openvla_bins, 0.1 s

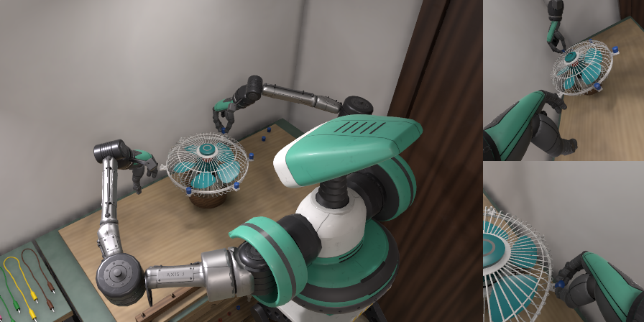R -64 -115 1554, -4 75 66, -85 -37 37, 7, tips 15 33 124, 24 55 126, 6 56 125, -10 42 56, -22 41 51. L -284 60 1304, -4 74 67, -34 62 -71, 60, tips 15 -9 125, 24 -84 126, 7 -84 125, -10 -40 66, -21 -40 59. Base. Camera 1159, 4 -74 -67

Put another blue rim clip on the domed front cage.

128 129 129 128 128 128 0 128 128 128 128 128 128 128 128 128 128 128 128 128 128 128 128 128 128 128 128 128 160 128 128 128 128 128 128 128 128 128 128 128 128 128 128 128 128 128 128
